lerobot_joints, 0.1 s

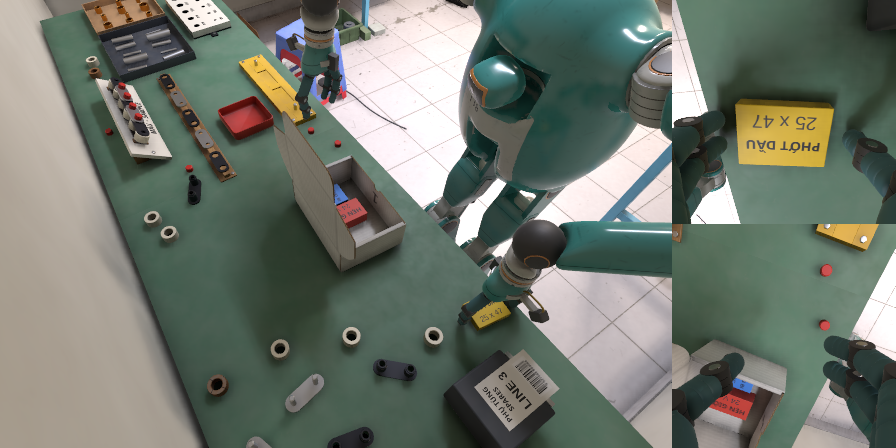R joints 93 66 -69 103 -84 90 32, 475 -206 171, 7 0 -100, -90 -44 -6, 65, tips 0 -42 145, 12 40 147, -12 40 147. L joints 81 86 -88 117 -92 66 45, 386 335 22, 1 0 -100, 100 -8 1, 96, tips 0 57 145, 12 -55 147, -12 -55 147. Torso joints 477. Base. Camera 792 466 751, -27 -51 -82, -88 48 -1
{"right_j1.pos": 93.0, "right_j2.pos": 65.9, "right_j3.pos": -68.9, "right_j4.pos": 103.5, "right_j5.pos": -84.5, "right_j6.pos": 90.4, "right_j7.pos": 32.4, "right_grip.pos": 51, "right_thumb_x.pos": 0.0, "right_thumb_y.pos": -41.5, "right_thumb_z.pos": 145.4, "right_index_x.pos": 11.5, "right_index_y.pos": 40.2, "right_index_z.pos": 146.6, "right_middle_x.pos": -11.5, "right_middle_y.pos": 40.3, "right_middle_z.pos": 146.6, "left_j1.pos": 81.1, "left_j2.pos": 86.2, "left_j3.pos": -88.4, "left_j4.pos": 117.5, "left_j5.pos": -92.0, "left_j6.pos": 65.8, "left_j7.pos": 44.5, "left_grip.pos": 76, "left_thumb_x.pos": 0.0, "left_thumb_y.pos": 57.3, "left_thumb_z.pos": 145.5, "left_index_x.pos": 11.5, "left_index_y.pos": -55.5, "left_index_z.pos": 146.7, "left_middle_x.pos": -11.5, "left_middle_y.pos": -55.5, "left_middle_z.pos": 146.8, "t1.pos": 477.1, "forward.pos": 0.0, "left.pos": 0.0, "turn_left.pos": 0.0}

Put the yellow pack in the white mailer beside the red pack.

{"right_j1.pos": 93.1, "right_j2.pos": 66.0, "right_j3.pos": -68.8, "right_j4.pos": 103.7, "right_j5.pos": -84.4, "right_j6.pos": 90.5, "right_j7.pos": 32.5, "right_grip.pos": 51, "right_thumb_x.pos": 0.0, "right_thumb_y.pos": -41.0, "right_thumb_z.pos": 145.4, "right_index_x.pos": 11.5, "right_index_y.pos": 40.5, "right_index_z.pos": 146.6, "right_middle_x.pos": -11.5, "right_middle_y.pos": 40.4, "right_middle_z.pos": 146.7, "left_j1.pos": 81.5, "left_j2.pos": 86.2, "left_j3.pos": -89.3, "left_j4.pos": 117.6, "left_j5.pos": -92.4, "left_j6.pos": 65.1, "left_j7.pos": 44.8, "left_grip.pos": 76, "left_thumb_x.pos": 0.0, "left_thumb_y.pos": 57.6, "left_thumb_z.pos": 145.4, "left_index_x.pos": 11.5, "left_index_y.pos": -55.6, "left_index_z.pos": 146.7, "left_middle_x.pos": -11.5, "left_middle_y.pos": -55.6, "left_middle_z.pos": 146.8, "t1.pos": 476.5, "forward.pos": 0.0, "left.pos": 0.1, "turn_left.pos": 0.0}
